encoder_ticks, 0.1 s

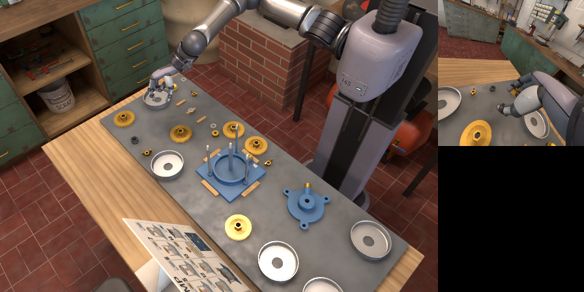R joints 140 78 36 98 -117 -49 89, 561 -406 1028, 38 25 -89, 64 -77 6, 19, tips 13 17 104, 13 60 105, 5 37 62, -9 34 55. Torso joints 785. Base. Camera 938 305 1755, -41 -47 -78, -73 68 -3
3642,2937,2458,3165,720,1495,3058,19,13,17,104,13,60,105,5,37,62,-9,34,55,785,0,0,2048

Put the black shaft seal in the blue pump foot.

3468,2787,2452,3019,685,1617,3233,21,13,14,104,13,62,105,6,37,63,-9,34,54,785,0,0,2048
